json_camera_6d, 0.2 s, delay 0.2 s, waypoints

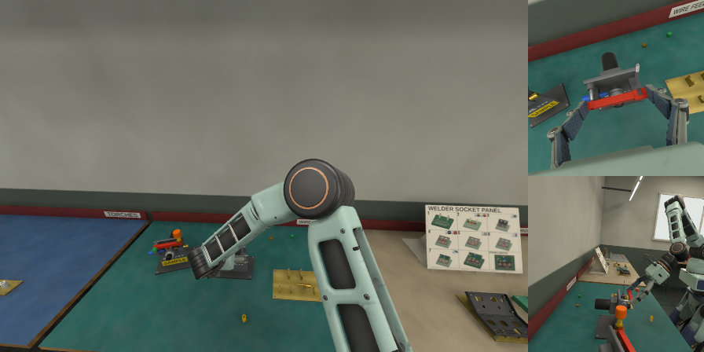R -139 328 711, 5 40 92, 100 1 -6, 117. Base. Camera 770, 0 -90 -44
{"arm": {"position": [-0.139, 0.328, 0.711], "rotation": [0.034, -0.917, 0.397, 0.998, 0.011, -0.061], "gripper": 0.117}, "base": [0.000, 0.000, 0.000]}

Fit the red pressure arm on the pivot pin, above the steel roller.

{"arm": {"position": [-0.139, 0.325, 0.718], "rotation": [0.022, -0.919, 0.393, 0.998, -0.005, -0.068], "gripper": 0.105}, "base": [0.000, 0.000, 0.000]}
